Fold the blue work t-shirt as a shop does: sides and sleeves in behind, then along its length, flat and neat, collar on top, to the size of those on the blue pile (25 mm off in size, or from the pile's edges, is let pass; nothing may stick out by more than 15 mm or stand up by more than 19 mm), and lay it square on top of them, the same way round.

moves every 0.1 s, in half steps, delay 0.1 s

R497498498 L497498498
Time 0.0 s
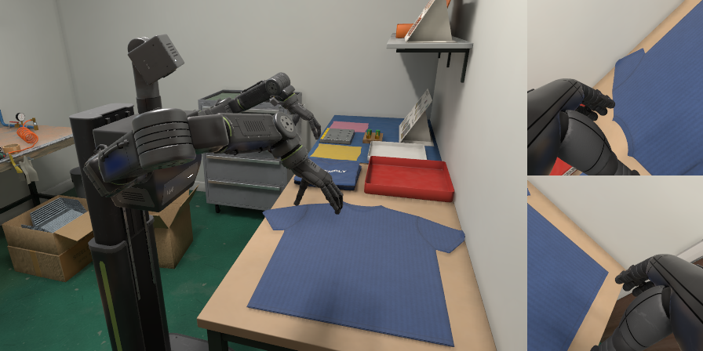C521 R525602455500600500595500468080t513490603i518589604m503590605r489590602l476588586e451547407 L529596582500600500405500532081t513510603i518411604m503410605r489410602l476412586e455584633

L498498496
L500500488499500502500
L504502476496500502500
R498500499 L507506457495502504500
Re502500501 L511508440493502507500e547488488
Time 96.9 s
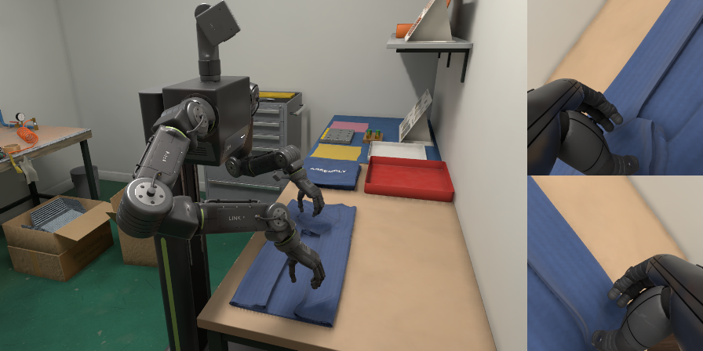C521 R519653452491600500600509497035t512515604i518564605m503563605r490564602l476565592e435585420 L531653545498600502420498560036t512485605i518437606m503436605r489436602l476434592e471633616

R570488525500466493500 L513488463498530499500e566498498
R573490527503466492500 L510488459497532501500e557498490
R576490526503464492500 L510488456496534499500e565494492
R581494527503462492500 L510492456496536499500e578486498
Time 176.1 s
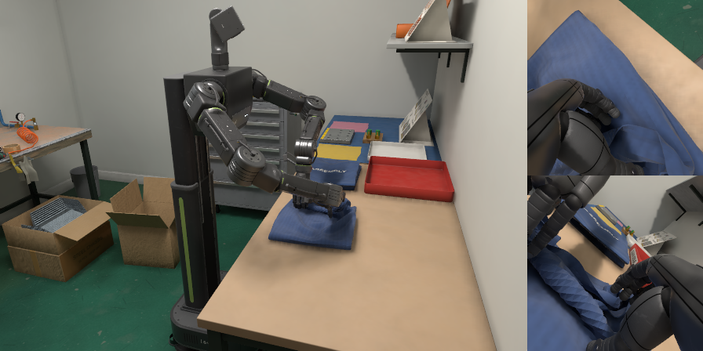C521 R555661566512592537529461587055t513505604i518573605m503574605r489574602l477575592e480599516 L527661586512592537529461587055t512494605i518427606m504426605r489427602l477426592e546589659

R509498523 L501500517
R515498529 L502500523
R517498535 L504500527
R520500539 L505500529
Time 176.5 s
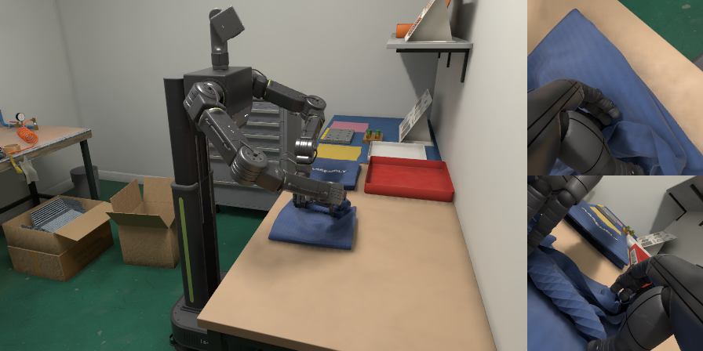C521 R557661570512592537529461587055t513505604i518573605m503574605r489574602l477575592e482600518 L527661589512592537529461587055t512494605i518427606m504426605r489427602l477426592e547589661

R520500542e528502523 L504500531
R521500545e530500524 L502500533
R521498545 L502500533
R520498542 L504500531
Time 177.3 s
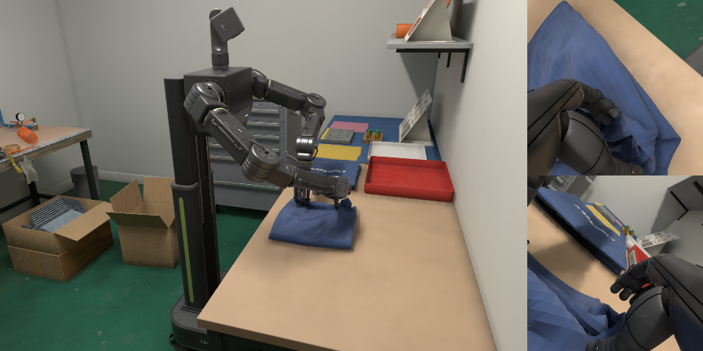C521 R564661583512592537529461588056t513505604i518573605m503574605r489574602l477575592e490601525 L529662598512592537529461587055t512494605i518427606m504426605r489427602l477426592e548589670

R506498516 L500500512
R503498509 L500500507
hold
hold
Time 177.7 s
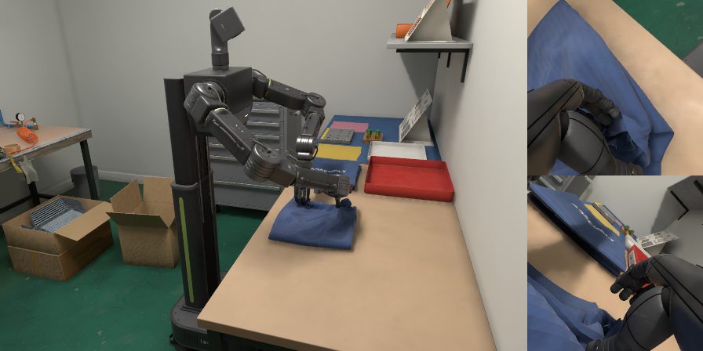C521 R566661585512592537529461587056t513505604i518573605m503574605r489574602l477575592e491601527 L529662600512592537529461587055t512494605i518427606m504426605r489427602l477426592e548588672

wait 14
R499500502 L498500503
R501500506 L498500506
R504500512 L500500512
R510500518 L501500517
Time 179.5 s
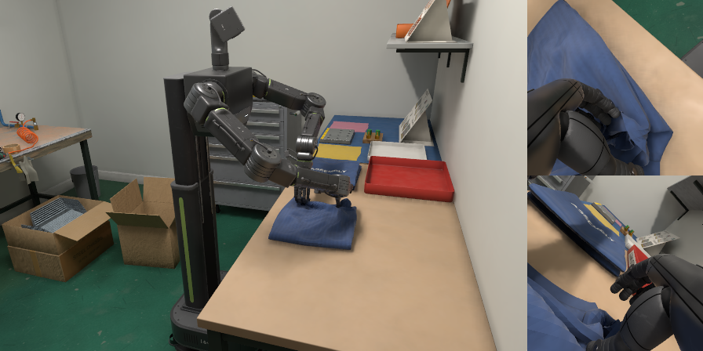C521 R566662586512592537529461587056t513505604i518573605m503574605r489574602l477575592e492601528 L529662600512592537529461587055t512494605i518427606m504426605r489427602l477426592e548588672

R513500523 L502502523
R517502525 L501502527
R520502532 L502504533
R521502533 L501504534
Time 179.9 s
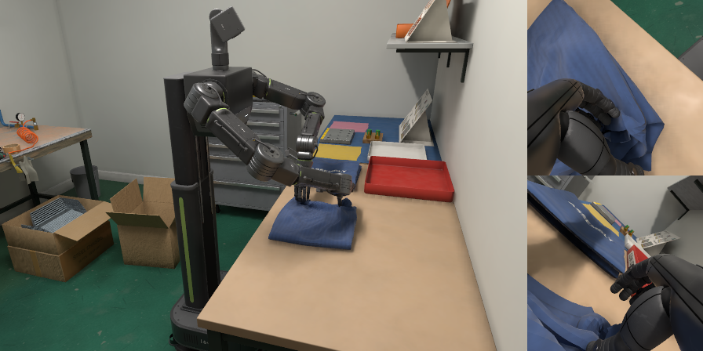C521 R569662589512592537529461587056t513505604i518573605m503574605r489574602l477575592e494602531 L530662604512592537529461587055t512494605i518427606m504426605r489427602l477426592e548588675

R522502536 L502504537
R524502537 L502504537e500490529
R524504537 L504504538
R522502536 L503502535
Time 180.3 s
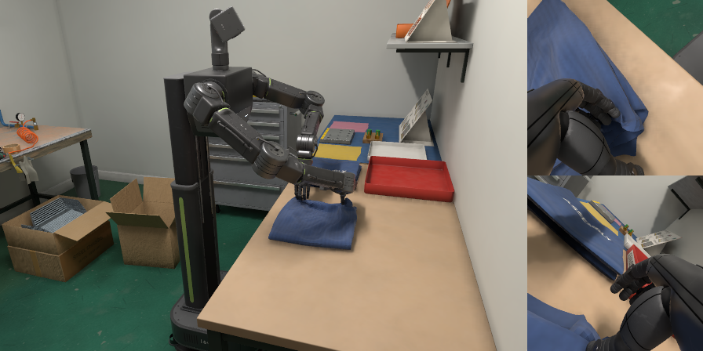C521 R573663595512592537529461587056t513505604i518573605m503574605r489574602l477575592e498602537 L531663610512592537529461587055t512494605i518427606m504426605r489427602l477426592e547588681

R521502533 L504502534
R518502531 L504502531
R517502528 L501502527
R513500523 L501502524
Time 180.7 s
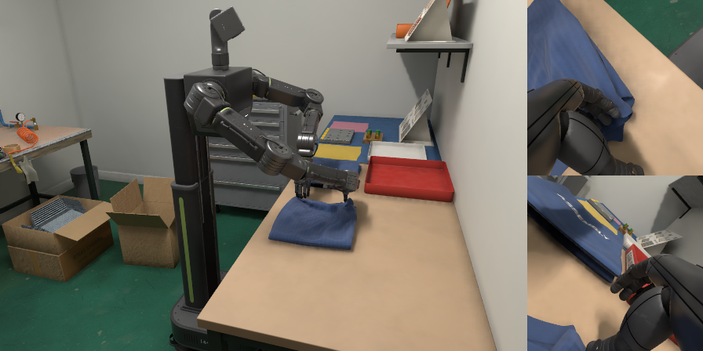C521 R576663600512592537529461587056t513505604i518573605m503574605r489574602l477575592e501603544 L531664615512592537529461588055t512494605i518427606m504426605r489427602l477426592e547586686

R511500517 L501502517
R507500512 L500502512
L498500506
hold
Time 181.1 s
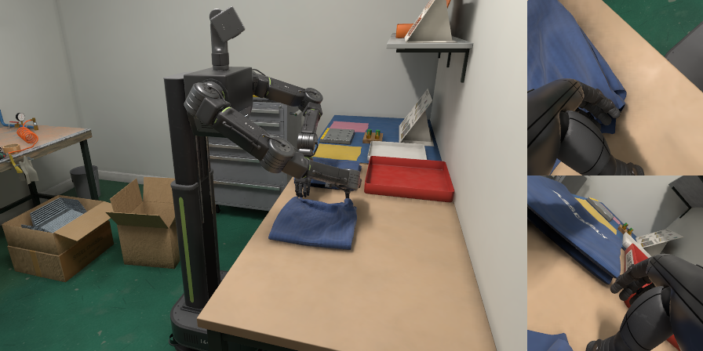C521 R579664603512592537529461587056t513505604i518573605m503574605r489574602l477575592e503603549 L532664618512592537529461587055t512494605i518427606m504426605r489427602l477426592e546586689

hold
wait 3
R495496497 L497498498
Re504492498
hold
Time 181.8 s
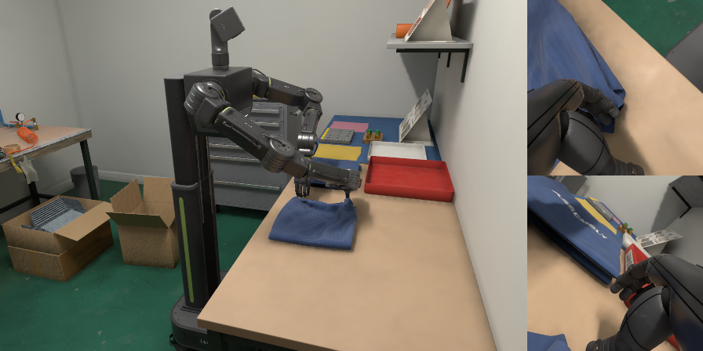C521 R579664603512592537529461587056t513505604i518573605m503574605r489574602l477575592e504603550 L532664618512592537529461587055t512494605i518427606m504426605r489427602l477426592e546586689

hold
R497498501 L498500499
hold
hold
hold
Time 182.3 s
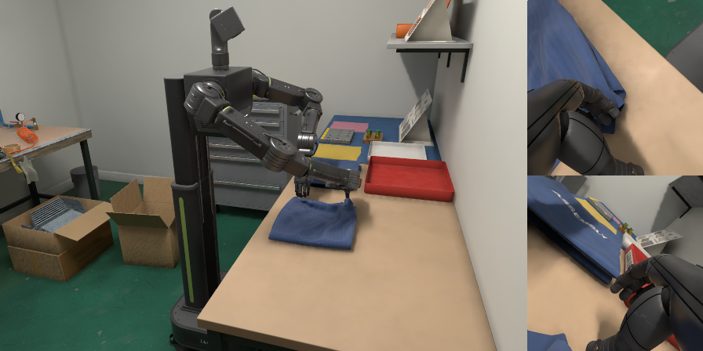C521 R579664603512592537529461587056t513505604i518573605m503574605r489574602l477575592e504602549 L532664618512592537529461587055t512494605i518427606m504426605r489427602l477426592e546586689

hold
R496482499496500499500 L499482502496500499500
R494466498492500502500 L501464506492500502500
R492452495488500504500 L503452507488500504500
R488448492488500504500 L506450506488500504500
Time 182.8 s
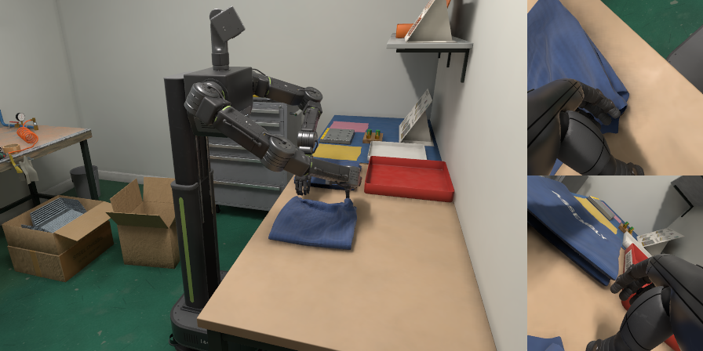C521 R578661603512593534529464589056t513505604i518573605m503574605r489574602l477575592e504600547 L532661618512593534529464588055t512494605i518427606m504426605r489427602l477426592e546585690

R485450490488500504500 L507450504488500504500
R484452487488500504500 L507452504488500504500
R484454485487500506500 L507454504488500504500
R483456482487500506500 L508456503487500506500
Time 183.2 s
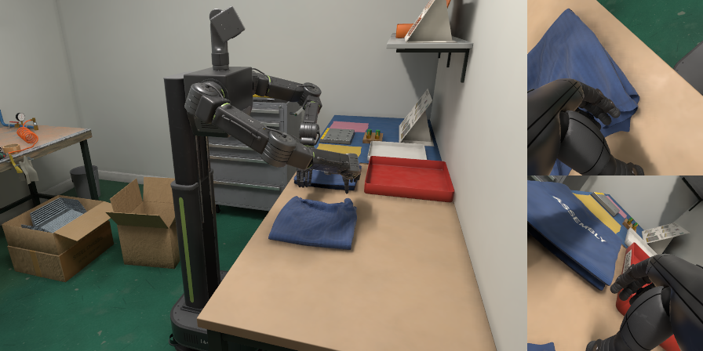C521 R577653601510596527530471591056t513505604i518573605m503574605r489574602l477575592e504594539 L533653619509596528530471591055t512494605i518427606m504426605r489427602l477426592e546581696

R480458480488500504500e503450466 L511458502488500504500
R477460473488502504500 L511460502488498504500
R474460466488504504500 L512460500488498504500
R470460459489504505500 L514462500488498504500
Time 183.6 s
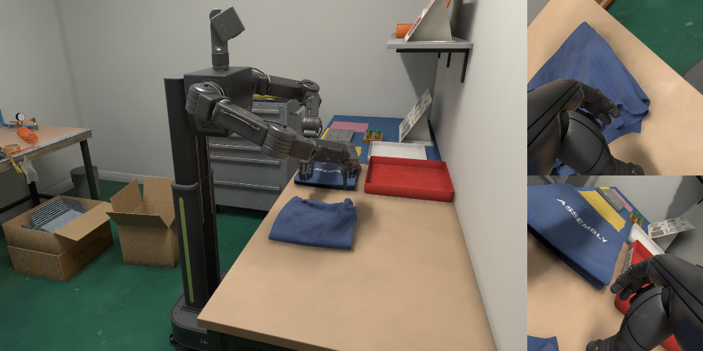C521 R574647598507598520531479592056t513505604i518573605m503574605r489574602l477575592e504586533 L535646619507598520530478593055t512494605i518427606m504426605r489427602l477426592e545578701

R468462450489506505500 L517462499488496504500
R462464444489508505500 L520464499488496504500
R460464438489510505500 L521464497488494504500
R457466431488510507500e466444446 L524466497488494504500
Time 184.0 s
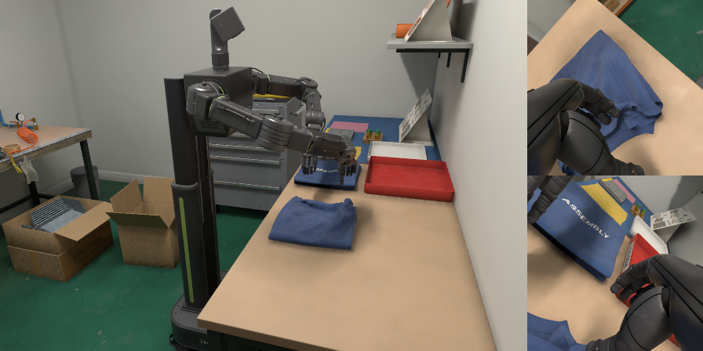C521 R569641589506599514536485592056t513505604i518573605m503574605r489574602l477575592e501578525 L538640619504599514529486595055t512494605i518427606m504426605r489427602l477426592e543575705

R454466424488512507500 L527466496489494502500e497484512
R451466418488512507500 L528468494489492502500
R447468413489514505500 L529470495489492502500
R443470408489514505500 L528472494489492502500
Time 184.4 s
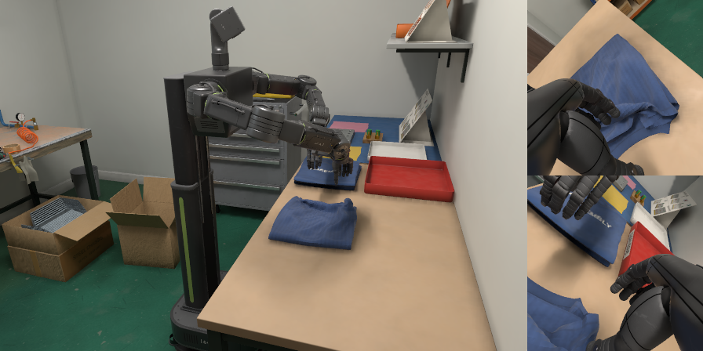C521 R561635577503600507542492590056t513505604i518573605m503574605r489574602l477575592e495568515 L543635618502600507525493596055t512494605i518427606m504426605r489427602l477426592e542573708

R442472402489516505500 L530474494489492502500
R443474405489516505500 L532476492489490502500
R458482429492512504500 L522482495
hold
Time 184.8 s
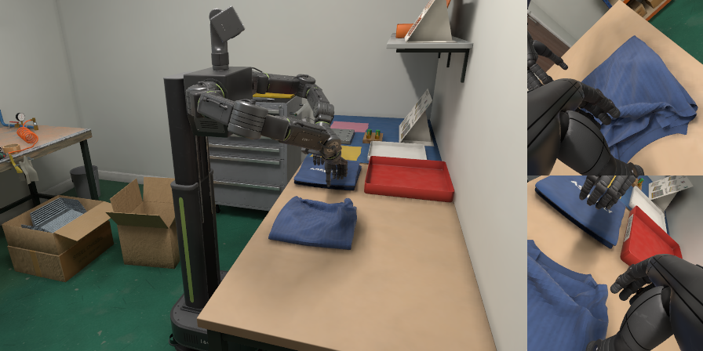C521 R552631561501600501550498586056t513505604i518573605m503574605r489574602l477575592e483562506 L548631616500600501521499598055t512494605i518427606m504426605r489427602l477426592e542572710

hold
hold
R499498502
hold
